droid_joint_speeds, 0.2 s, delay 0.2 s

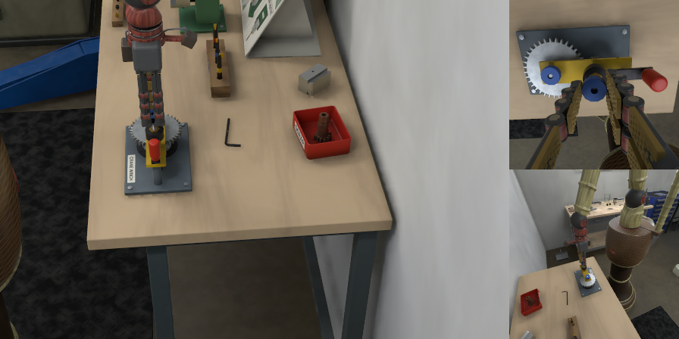R joints 1 13 36 106 0 25 -160, 490 -8 158, 0 0 -100, -36 -93 0, 29. Torso joints 409. Camera 69 -1293 1181, 34 67 -66, 90 -44 1

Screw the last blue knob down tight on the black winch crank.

[0.00, 0.05, 0.03, -0.02, 0.00, -0.05, 0.00, 0.84, 0.000]
